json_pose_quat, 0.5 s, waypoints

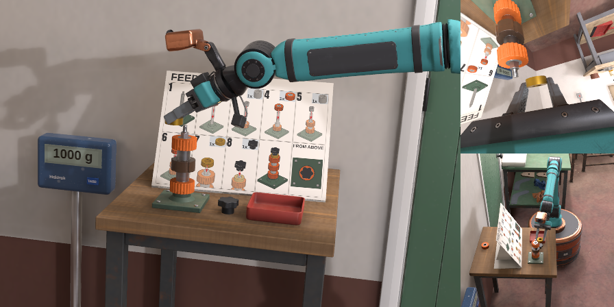R 908 218 208, 80 14 -59, -18 98 0, 39. Base. Camera -6 1515 528, 49 -83 -24, -85 -52 6
{"arm": {"position": [0.908, 0.218, 0.208], "rotation": [0.453, -0.079, 0.887, 0.041], "gripper": 0.039}, "base": [0.000, 0.000, 0.000]}

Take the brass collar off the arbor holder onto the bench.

{"arm": {"position": [0.962, 0.314, 0.071], "rotation": [0.457, -0.009, 0.889, 0.003], "gripper": 0.029}}
